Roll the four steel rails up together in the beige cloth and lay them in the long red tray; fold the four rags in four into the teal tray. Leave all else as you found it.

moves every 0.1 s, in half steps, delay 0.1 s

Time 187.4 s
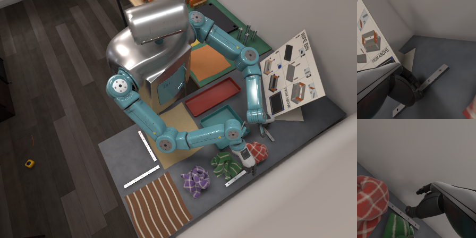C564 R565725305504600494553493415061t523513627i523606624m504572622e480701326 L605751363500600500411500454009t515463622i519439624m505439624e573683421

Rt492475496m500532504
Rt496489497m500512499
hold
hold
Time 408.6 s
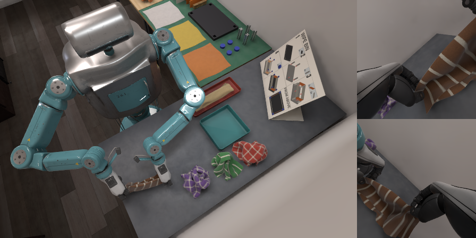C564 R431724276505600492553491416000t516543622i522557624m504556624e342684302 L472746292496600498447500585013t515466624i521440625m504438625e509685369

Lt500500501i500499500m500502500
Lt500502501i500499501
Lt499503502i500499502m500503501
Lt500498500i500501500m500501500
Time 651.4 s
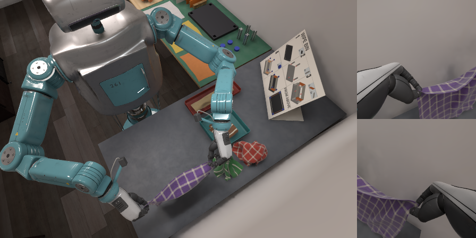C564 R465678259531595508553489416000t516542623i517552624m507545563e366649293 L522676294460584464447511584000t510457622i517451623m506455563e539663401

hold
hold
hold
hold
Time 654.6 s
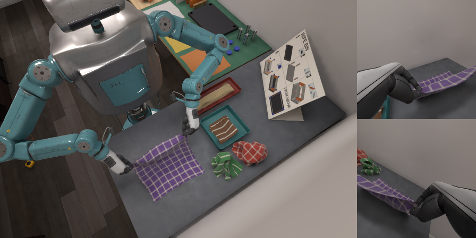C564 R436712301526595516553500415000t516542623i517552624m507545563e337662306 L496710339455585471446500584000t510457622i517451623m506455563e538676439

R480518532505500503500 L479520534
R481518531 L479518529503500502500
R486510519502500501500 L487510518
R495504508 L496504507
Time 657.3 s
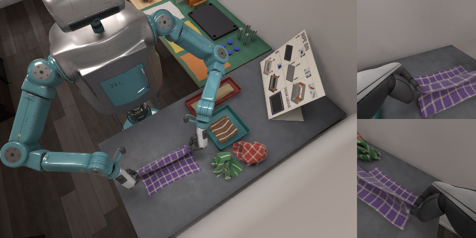C564 R442728292513592537552526419000t516543623i517553624m507545563e350666301 L504727325443582490448474582000t510457622i517451623m506455563e536679421

R514522478505502503500t502520491 L517524477506500501500
R515524476505500503500 L515526476505500503500
R515526476504500505500 L515526476505500503500
R514524478504500505500 L514524478505500503500
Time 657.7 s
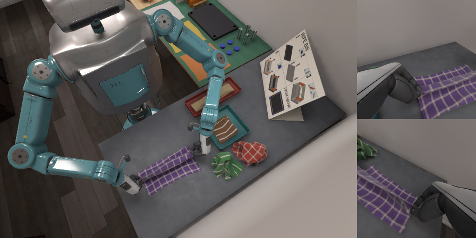C564 R445734286511590542551531420000t516543623i517553624m507545563e358668300 L508733319441581494449469580000t510457622i517451623m506455563e534681413

R513522480503500502500 L513522480503500502500
R508514486502500501500 L510514487
hold
L500500500
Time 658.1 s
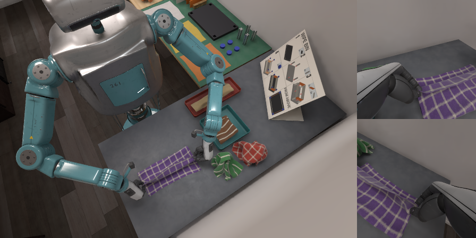C564 R447738283509589544550534420000t516543623i517553624m507545563e361670300 L510737316440580496450466580000t510457622i517451623m506455563e532681410

hold
hold
hold
R494488510498500499500 L494488510
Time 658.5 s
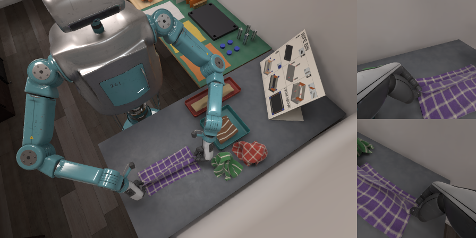C564 R447737283509590543550534420000t516543623i517553624m507545563e361670300 L510737316440580496450466580000t510457622i517451623m506455563e532681410

R487478520497500498500 L487476520497500498500
R484472525495500497500 L485470524495500497500
R484472525495500497500 L483470523495500497500
R484474525495500497500 L485470524495500497500
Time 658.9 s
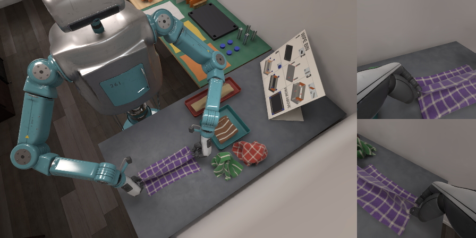C564 R445733287511591541551530419000t516543623i517553624m507545563e357668300 L508732319441581494449469581000t510457622i517451623m506455563e534681414

R484474525495500497500 L484472525495500497500
R484472525496500495500e473484502 L484470525495500497500
R484474525496500495500 L483472523495500497500
R483476527495500497500 L483474523495500497500
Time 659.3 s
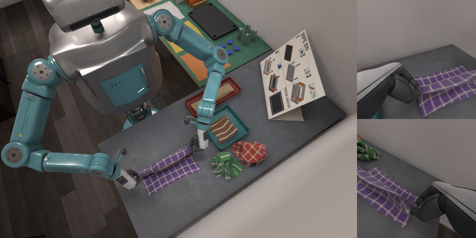C564 R441726293514592536551525418000t516543623i517553624m507545563e349665301 L504725325444582490448475582000t510457622i517451623m506455563e536679422

R482478529495498497500 L481476526493500496500
R481480531493498496500 L482478529493500496500
R481482531492500495500 L481480531493500496500
R482482529493500496500 L481480531493502496500
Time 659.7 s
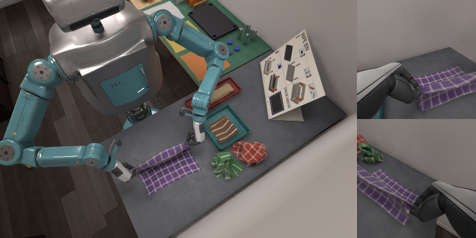C564 R437722299517593531552518417000t516543623i517553624m507545563e343664303 L500720331447583485447481583000t510457622i517451623m506455563e538678428

R483486527495500497500 L484484525493502496500
R490498515 L493496512
R499510502502500501500 L502508497502500501500
R507520488507500504500 L510518485506500506500e502500482
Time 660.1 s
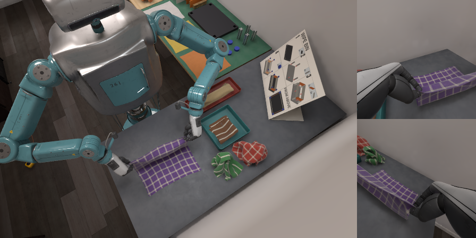C564 R435721302518594529553516416000t516543623i517552624m507545563e340664304 L499719334448584484447484583000t509457622i517451623m506455563e538678431

R512524481508500505500 L515524476507500507500e501500475
R515524479507500504500 L516528475508500505500
R515522476507500504500 L516528475507500504500
R515522476507500504500 L516528475507500504500
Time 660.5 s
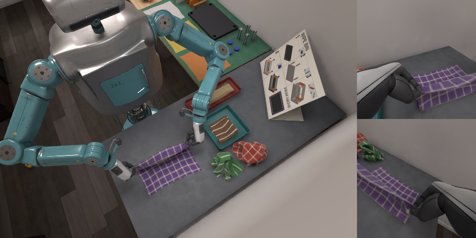C564 R438726299515593534552522417000t516543623i517553624m507545563e344665303 L501724330445582488448477583000t509457622i517451623m506455563e538678427

R515522476507500504500 L517526473507500504500
R514524478507500504500 L517526473507500504500
R515526476507500504500e527502491 L516528475507500504500
R515526476505500503500 L518528476505498503500
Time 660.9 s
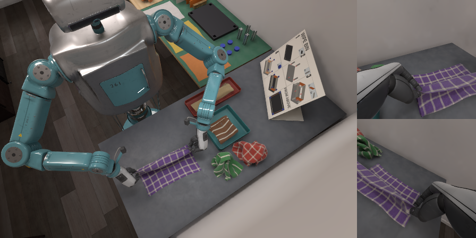C564 R440731294512591539551528419000t516543623i517553624m507545563e349667302 L505730324442581492449472581000t509457622i517451623m506455563e536680421

R518524476505500503500 L518528476506498501500
R515526476505500503500 L516528475506500501500
R514524478505500503500 L515526476505500503500
R510516485 L508516486
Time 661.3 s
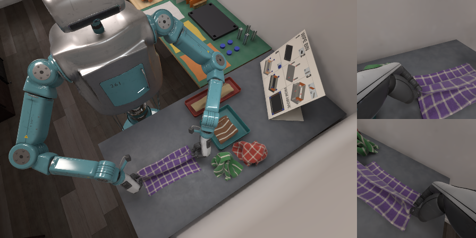C564 R444737288509589544551534421000t516543623i517553624m507545563e357669300 L508736318440580496450466580000t509457622i517451623m506455563e533681412

hold
hold
hold
hold
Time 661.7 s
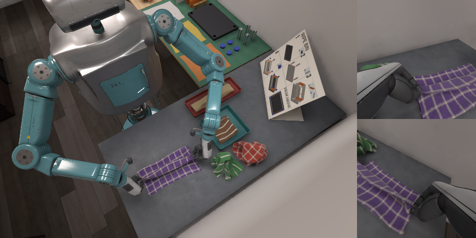C564 R445738288509589544550534421000t516543623i517553624m507545563e358669300 L509737318440580496450466579000t509457622i517451623m506455563e533681412

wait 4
R504504493502500501500 L506506494
R510510485 L509512489502500501500
R511512479502500501500 L510514485503500502500
R511514479502500501500 L511514486
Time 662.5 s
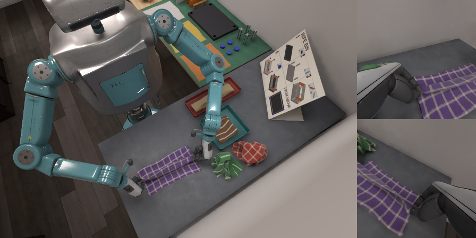C564 R446739286509589545550535421000t516543623i517553624m507545563e360670300 L510738316439579497450465579000t509457622i517451623m506455563e532682409

R510512480502500501500 L510514487502500501500
R512512481502500501500 L510514487502500501500
R512512481t502520491 L508512486
R512514481502500501500 L508512486503500499500
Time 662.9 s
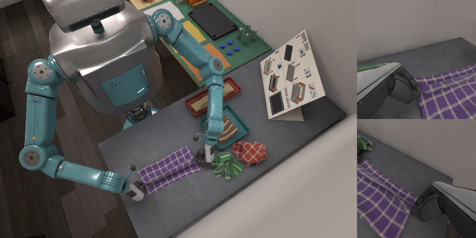C564 R448742281508588546550536422000t516543623i517553624m507545563e365671300 L512741313438579498450463579000t509457622i517451623m506455563e530682405

R512514481 L510514487
R512514481502502501500 L508514486503500502500
R512514481502502504500 L511514486
R512512481 L510514485502500501500
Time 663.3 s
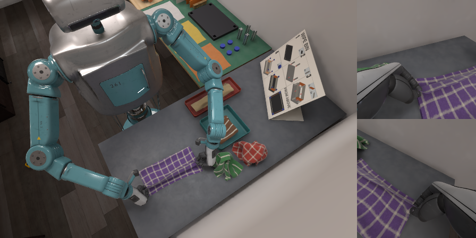C564 R450744278507588547549538422000t516543623i517553624m507545563e369672300 L514744311438578499451461578000t509457622i517451623m506455563e528682402

R512512481502500501500 L510516485502500501500
R510512480502500501500 L508514486502500501500
R507508488
hold
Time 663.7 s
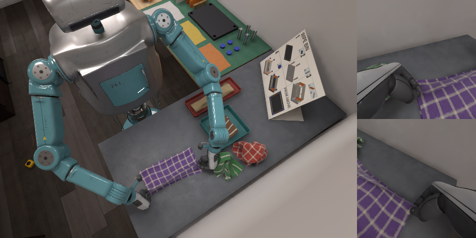C564 R453747274506587549549540422000t516543623i517553624m507545563e376673301 L516747308437577501451460578000t509457622i517451623m506455563e525682396

L500500500
R500500500500500500500
hold
R500500500
hold
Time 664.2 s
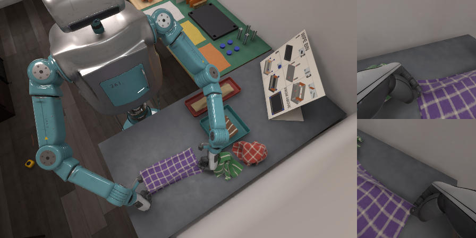C564 R453747273506587549549540423000t516543623i517553624m507545563e376673301 L516747308437578501451460578000t509457622i517451623m506455563e525682396

hold
R501500498494500499500t501514494i503485493m500500502 L501500498496500495500t507486495i502512494m500500502
R504500498489498495500t500501499i501497498m500500504 L500500496493502489500t506498500i500500499m500501506
R504502500485498493500t499491502i499506501m500498508 L500500496491502485500t506509502i499490502m500503508
R506502501485500493500t498491502i498506501m500499509 L499500494490502486500m500501508
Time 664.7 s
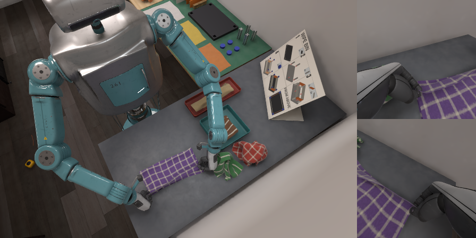C564 R454747273507590544550535421000t517542623i518554624m507545566e375673301 L516747307441581498450465579000t509457622i517450623m506456566e525682397

R507502500485500493500t498488501i497509501e489498498 L499500494490502486500t508514502i498486502
R510500499484498495500t499494501i498505501m500500502 L499500490490502486500t503507501i499493501m500499503
R514500497484498495500t500495500i499505500m500500502 L499500487491502485500t500506500i499494500m500500502
R515500498485500493500i500502500 L495500485492502483500t499502500e499498497
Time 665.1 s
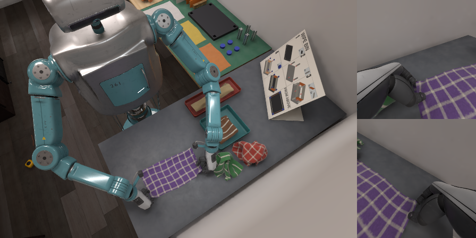C564 R456748272511594532552522418007t515531625i515563626m507543573e373673301 L516748305451587492448478582008t516470624i516437625m507456573e525683400

R515500498485500493500t501496500i500504500 L494500482492502483500t499503500i500496500
R517500496485500493500t500498500i500502500 L497498482492502486500
R518500497487500494500t500496500i500504500 L494500482492502486500t500504500i500496500
R518500497486500496500t500498500i500502500 L494500482492500486500
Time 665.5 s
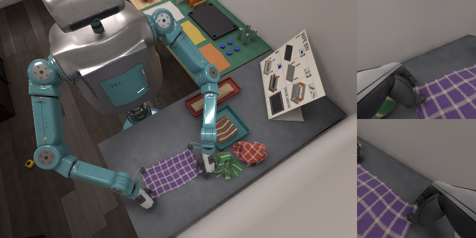C564 R460748271516596522553511416012t515528624i515566625m507543575e373675302 L515748301461591488447489584013t516473624i516433625m507456574e524684398

R518500497488500497500t500497500i500503500 L494500482497500486500t500503500
R518500497492500497500 L493498481499500487500i500498500
R519500496494500499500t500498500i500502500 L493498481499500487500
R521500497493500500500t500498500i500502500 L494498482497500489500t500502500
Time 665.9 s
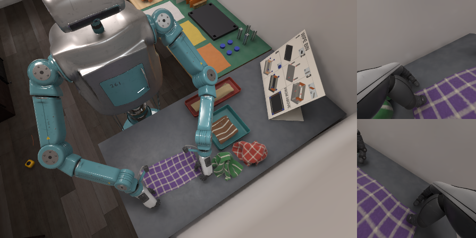C564 R464748270517597516553504415016t515525624i515568625m507543575e376677303 L514748297470594485446496584017t515475624i516431625m507456574e522684395

R520500498491500499500 L493498481499500490500
R517500499494500499500 L493500484501500491500
R508500498496500500500 L495500490500500493500
hold
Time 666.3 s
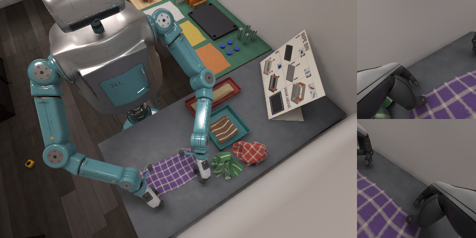C564 R467748269518598511553500415018t515524624i515570625m507543575e378678304 L513747293477596485446500584019t515477624i516430625m507456574e519684392

R502500501
hold
R498496499501498498500t500501500 L498496499500502500500t500502500i500497500
R487472499502494497500 L496478500502510497500
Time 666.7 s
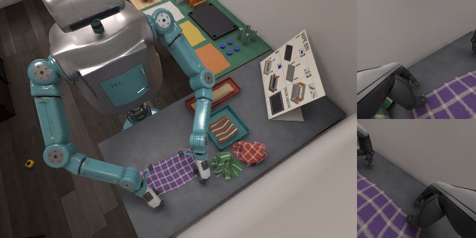C564 R467748270518598511554500416018t515524624i515570625m507543575e378678304 L513747293477596485447500585019t515477624i516430625m507456574e519684392

R475444499504490493500 L490458501504518493500t500503500i500497500
R461436499505486492500i500499500 L485456502504526493500
R448442503505484492500e426458482 L481464504503530492500t500503500i500497500
R442448506505482489500e421456486 L478474505503532492500
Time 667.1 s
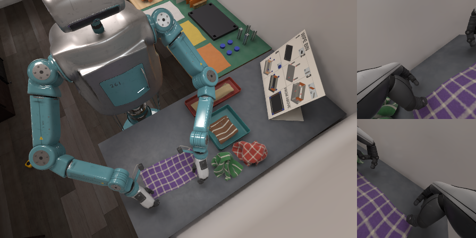C564 R460735270522596515561499421017t515525624i515569625m507543575e365671300 L510739294480598491462501593024t515480624i516426625m507456574e523680392

R438452508505482489500 L476480504501532494500t500503500i500497500
R435454506505482489500 L476482504501534494500
R435452506506480490500 L476480504501534494500t500503500i499498500
R435452509506480490500 L476480504501532494500e511476490
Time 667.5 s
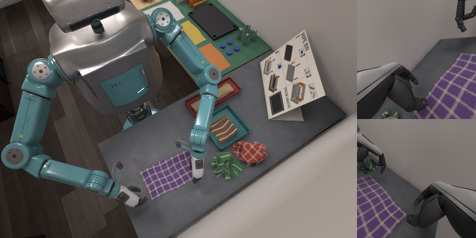C564 R446725272527594522571495430017t515525624i515569625m507543575e349662300 L505735295484599496486501599028t515483624i515423625m506456574e526677391

R436452507505480489500 L475482506503532492500t500503500i500498500
R435454506505480489500 L476482504503534492500i500498500
R439458507505482492500 L476482504501532494500
R462472504503488495500 L486488503500520496500
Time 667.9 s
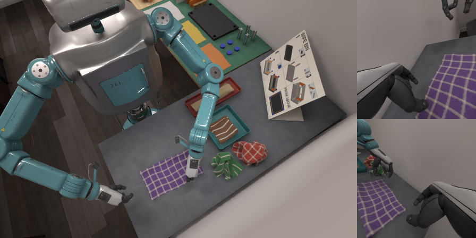C564 R433715274531591528580491440017t515525624i515569625m507543575e336654303 L500731296489599501511500599031t515485624i515421625m506456574e527672389

hold
hold
hold
hold
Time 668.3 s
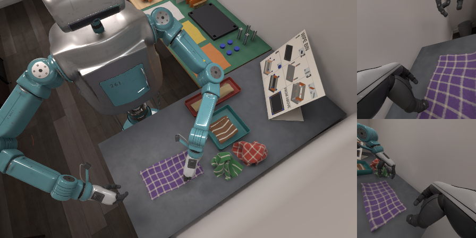C564 R431714274531590529581491442017t515525624i515569625m507543575e334653304 L500731297490600501514500599032t515485624i515421625m506456574e527672389

hold
R500500500 Lt500501500i500498500m500500501
Lt500507501i501492501m499499512
Lt500516501i503482501m498488533
Lt501521500i505480500m498459547
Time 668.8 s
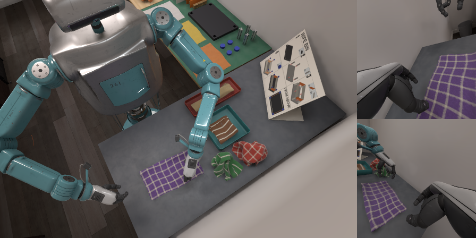C564 R431714274531590529581491442017t515525624i515569625m507543575e334653304 L500731297490600501513500599043t515492625i516413626m506456588e527672389

Lt501520498i505482498m499445539
Lm500454519
Lm500471503
Lm500487499
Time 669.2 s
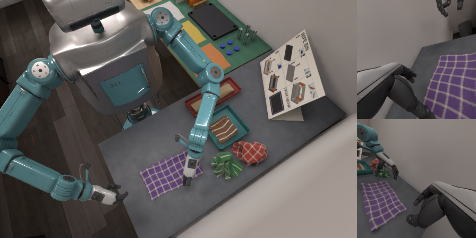C564 R431714274531590529581491442017t515525624i515569625m507543575e334653304 L500731297490600501513500599096t516511623i521395624m504401626e527672389

hold
hold
L488504500500516500500t500499500i500501500m500501500
L478508501498530499500t500498501i500502501m500502500
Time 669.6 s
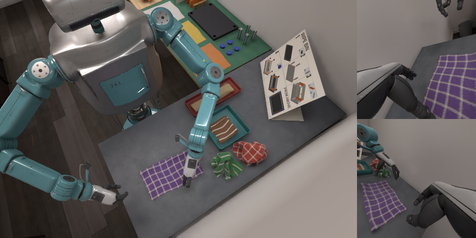C564 R431714274531590529581491442017t515525624i515569625m507543575e334653304 L500731297490600501515500599096t516512623i521395624m504394625e527672389

L476510501497536498500
L476510501498538496500t499498501i500502501m500502500
L476510501498538496500
L476510501498536496500t500498501i500502501m500502500
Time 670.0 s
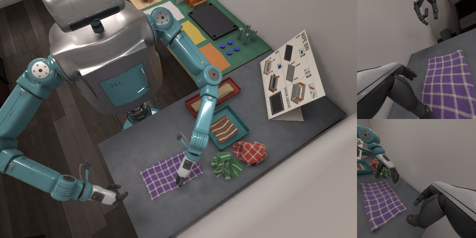C564 R431714274531590529581491442017t515525624i515569625m507543575e334653304 L495733297493600502541501591096t515510624i521397625m504396625e525672387

L473510502497536498500t500496501m500501500
L473510502497538498500t500491502i500504501m500502500
L476510501498538496500t500499500i500501500m499500500
L476510501498536496500t500495501i500503501m500503500
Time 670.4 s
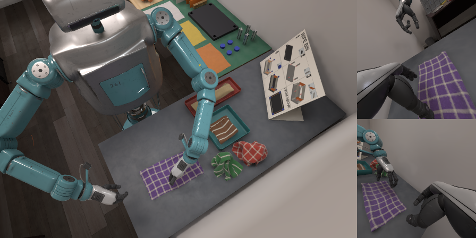C564 R431714274531590529581491442017t515525624i515569625m507543575e334653304 L488735297496600501567502574089t515503625i521401626m504398625e519673382

L476510501498536496500t500502499i500499499m500502500
L476510501498536496500t500498500i500501500
L477512502497534498500t500490501i500507501m500504500
L478518501497530498500t500500499i501498498m500503500
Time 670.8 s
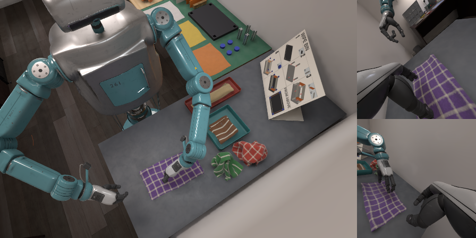C564 R431714274531590529581491442017t515525624i515569625m507543575e334653304 L484737298498600500582501557086t515503625i520404627m504400625e515673378

L483530501499518497500
L488538500501508498500m500501500
L493538500i500494498
L496532500i500495498
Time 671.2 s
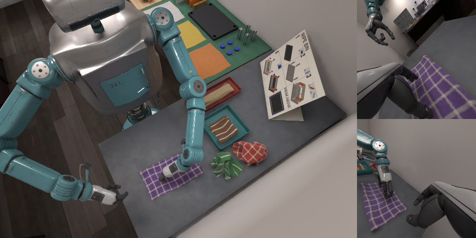C564 R431714274531590529581491442017t515525624i515569625m507543575e334653304 L481745298499600500589501546084t515503624i521405627m504403625e506675373

L500526500i500495498
L500522500t500496501i500493498m500501500
L500520500t500500501
L500516500i500496498
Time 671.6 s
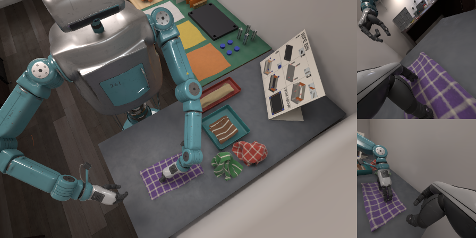C564 R431714274531590529581491442017t515525624i515569625m507543575e334653304 L480750298499600500589501546083t515501625i521403627m504404625e502676372

L500510500t500501500
Lm500499500
hold
hold
Lt500498500i500493498m500501500
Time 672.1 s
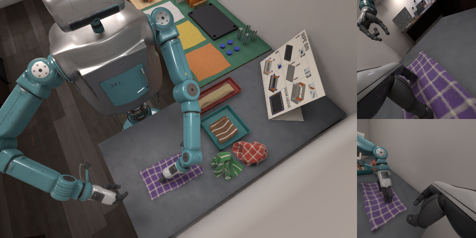C564 R431714274531590529581491442017t515525624i515569625m507543575e334653304 L480750297499600500589501546084t516503625i521404627m504404625e501676371

Lt500491501i500499500m500504500
Lt500478501i500508501m500508500
Lt501466499i500517503m500513500
Lt501467497i500519502m500512499
Li500515500m500509499
